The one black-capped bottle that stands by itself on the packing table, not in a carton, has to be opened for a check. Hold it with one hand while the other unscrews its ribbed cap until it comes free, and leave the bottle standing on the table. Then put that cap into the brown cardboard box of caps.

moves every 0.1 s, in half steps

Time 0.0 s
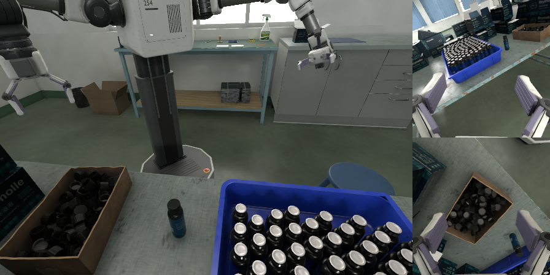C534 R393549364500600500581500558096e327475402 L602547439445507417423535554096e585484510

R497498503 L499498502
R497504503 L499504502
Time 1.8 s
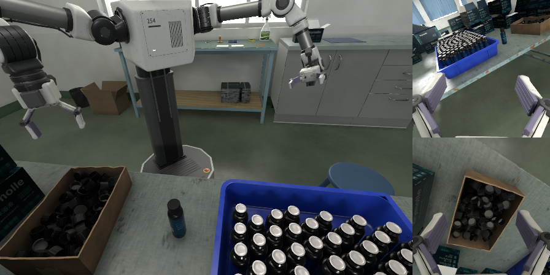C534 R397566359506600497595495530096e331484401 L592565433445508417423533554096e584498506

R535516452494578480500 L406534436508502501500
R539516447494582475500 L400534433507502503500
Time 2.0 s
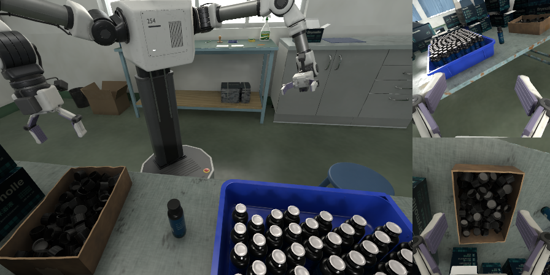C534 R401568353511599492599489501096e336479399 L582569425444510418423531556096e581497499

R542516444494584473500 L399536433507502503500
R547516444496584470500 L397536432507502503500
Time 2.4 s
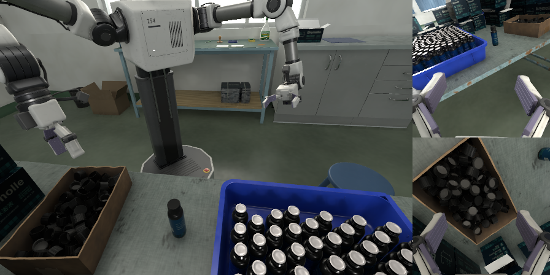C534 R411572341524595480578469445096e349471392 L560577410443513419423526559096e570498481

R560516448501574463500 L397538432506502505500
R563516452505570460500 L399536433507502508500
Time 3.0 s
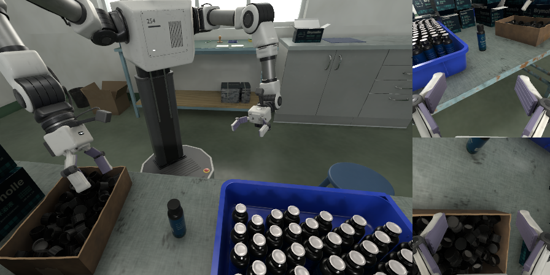C534 R434580326544583464503459409096e377470382 L527589386439515422423514563096e546508457

R587526486521550448500 L401534432507502510500
R593530498525546445500 L399534431507502510500
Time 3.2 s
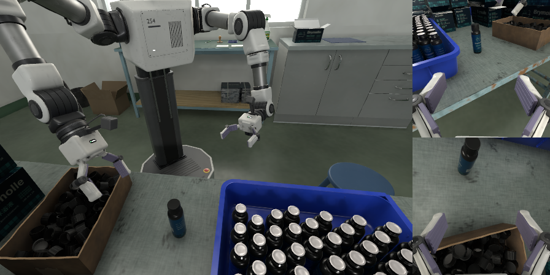C534 R444583324552577463479469407096e387473379 L517593379438515423424509564096e538513453

R589530507526540448500 L402532434508502512500
R580526512526534452500 L409530439508500512500
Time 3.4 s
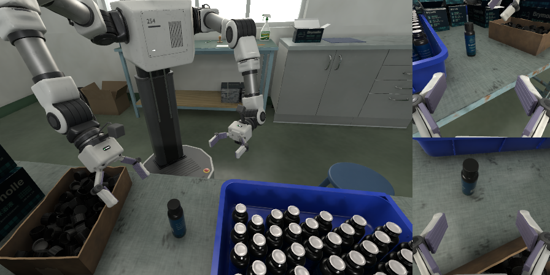C534 R453587325560570462461484409096e396477377 L506597371436514424424504565096e530519449

R561520514523524464500 L430522456506500507500
R542514514516514474500 L453512472503500503500
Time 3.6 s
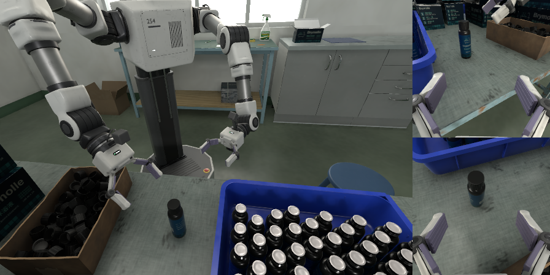C534 R459589326565566462453496412096e403481376 L500600367436514425424501565096e524524448

R521504512508508486500 L479504488501500503500
hold
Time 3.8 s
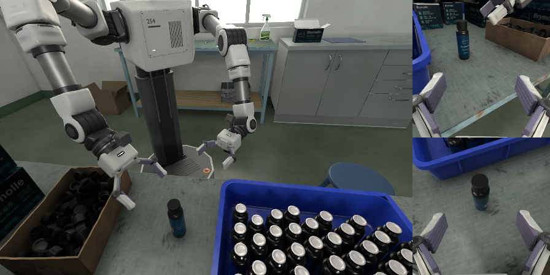C534 R461589327566564462450500413096e405483375 L498600366435514425424500565096e522526448

R501498503
hold
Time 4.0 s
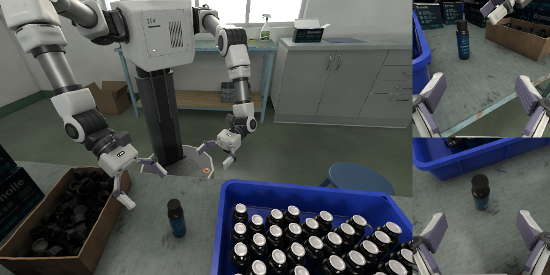C534 R461589327567564462451500413096e405483375 L498600366435514425424500565096e522526448

hold
hold
R500496504 L501496503
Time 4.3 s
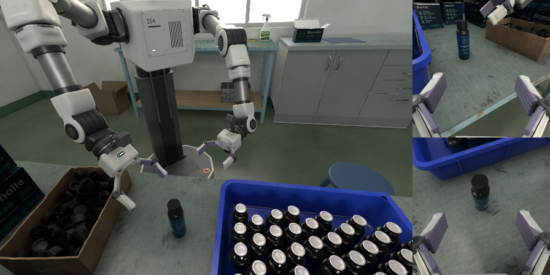C534 R461590326567564462451500413096e405483375 L498600366435514425424500565096e522526448

R499494506 L502494505
hold
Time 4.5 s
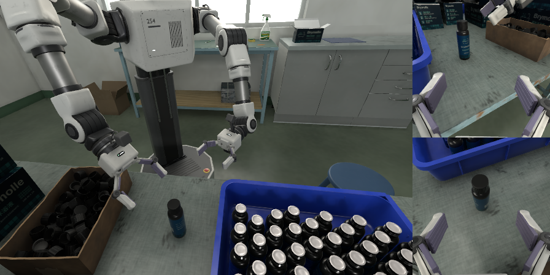C534 R461589327567564462451500413096e405483376 L498600366435514425424500565096e522525448

hold
hold
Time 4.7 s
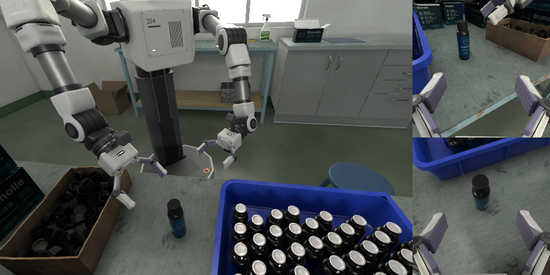C534 R461589327567564462451500413096e405482376 L498600366436514425424500565096e522525448

R509504500500500500462
R518510495
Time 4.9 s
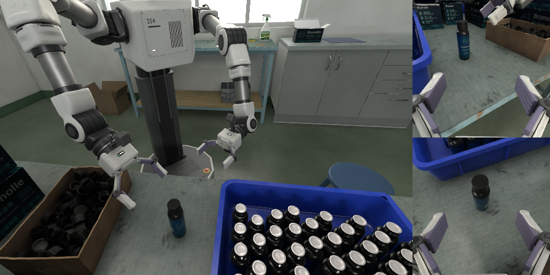C534 R462590327567564462451500413091e406483375 L498600366436514425424500565096e522525448

R530520487
R539528480
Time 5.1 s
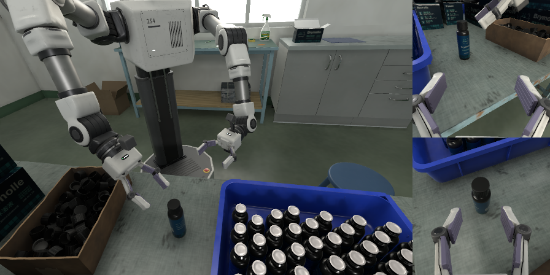C534 R465592325567564463451501413058e410486375 L498600366436514425424500565096e522525448

R545532478
R542530479498500499500
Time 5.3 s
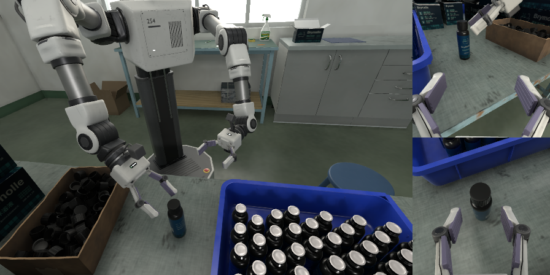C534 R470596322567565463451501413058e416490375 L498600366436514425424500565096e522525448

R535524485
R526520490
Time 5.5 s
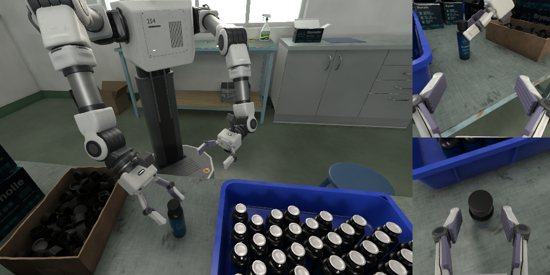C534 R473599320567564463451500413058e420495375 L498600366436514425424500565096e522525448

R516512494
R510508498
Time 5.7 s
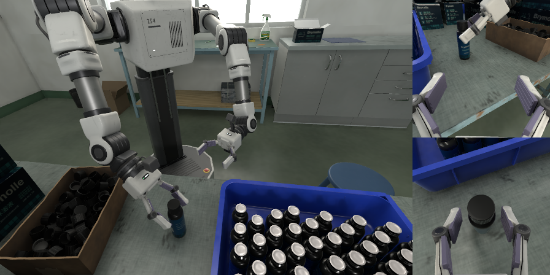C534 R475601319567564463451500413058e422497376 L498600366436514425424500565096e522525448

hold
hold
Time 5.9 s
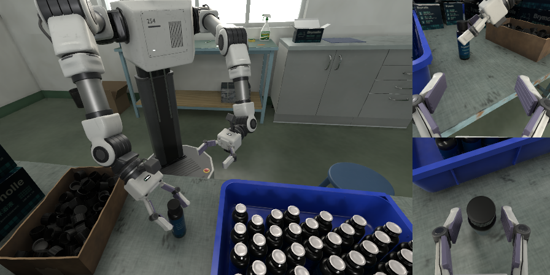C534 R476601319567564462451500413058e423498376 L498600366436514425424500565096e522525448

hold
R501496503499500502460
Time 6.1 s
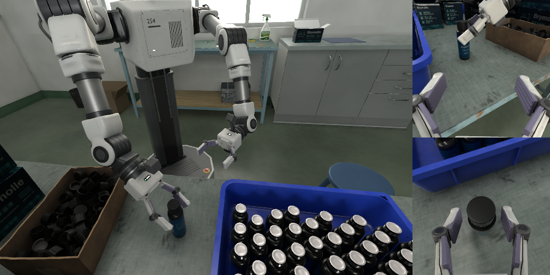C534 R476601319567564462451500413058e423498376 L498600366435514425424500565096e522525448

R501498503499500502460
R501498503500500500460
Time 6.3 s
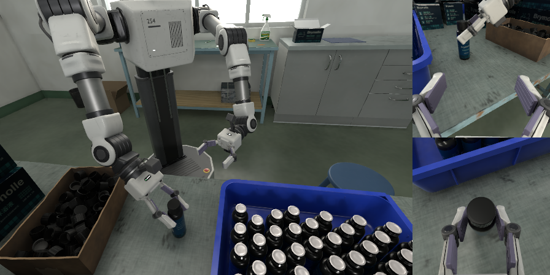C534 R476601319566564462451500413037e423498376 L498600366435514425424500565096e522525448

R498498504500500500460
R498496504
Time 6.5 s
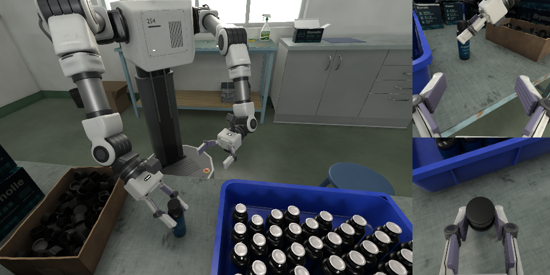C534 R476601319567564462451500413036e423498376 L498600366435514425424500565096e522525448

R501490503
R501482503
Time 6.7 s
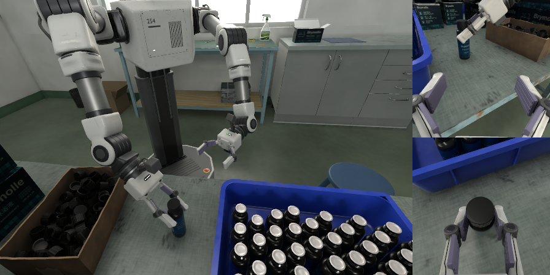C534 R476601318566565462451500413036e423497376 L498600366435514425424500565096e522525448

R500478504
R500480504
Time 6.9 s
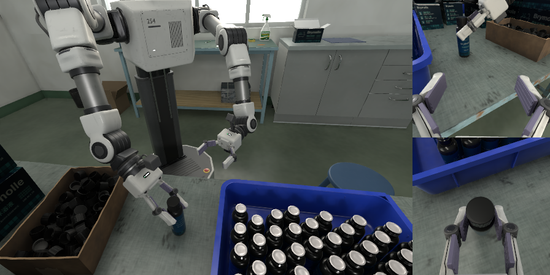C534 R476598319566565462451500413036e422495376 L498600366435514425424500565096e522525448

R500488504
hold
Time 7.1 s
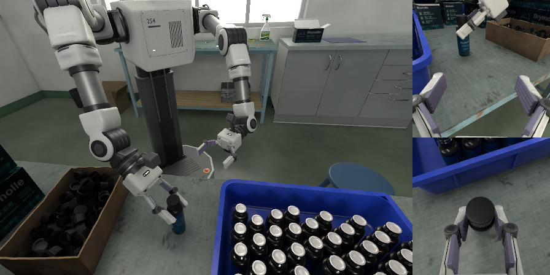C534 R476598319566565462451500413036e422494376 L498600366435514425424500565096e522525448

hold
R504496515498498499500
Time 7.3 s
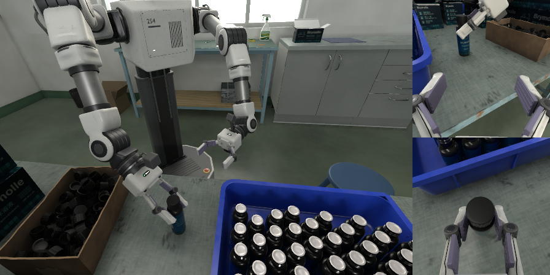C534 R476598319567565462451500413036e422494376 L498600366435514425424500565096e522525448

R509496533
R519496555500496500500 L501496503
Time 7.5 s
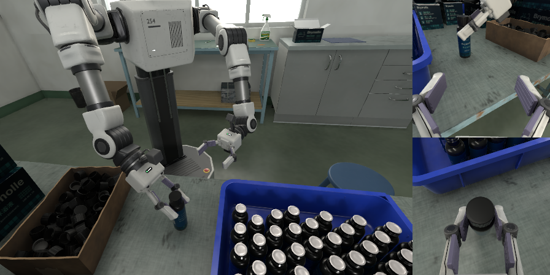C534 R477598323567564462452499412036e423493377 L498600366435514425424500565096e522525448

R528498574500494500500 L502494501
R533500587500494500500
